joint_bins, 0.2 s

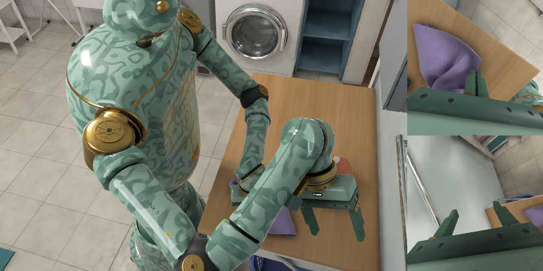R joints 78 38 -53 107 153 164 76, 538 -267 1151, 43 -31 -85, -85 18 -49, 80. L joints 55 -1 -86 86 84 -111 48, 340 -83 834, 1 -1 -100, -96 -29 -1, 2. Torso joints 374. Base. Camera 416 -638 1790, -24 64 -73, 96 28 -6

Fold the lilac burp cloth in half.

128 128 128 128 128 128 128 185 135 129 127 142 139 116 142 6 128 128 128 128
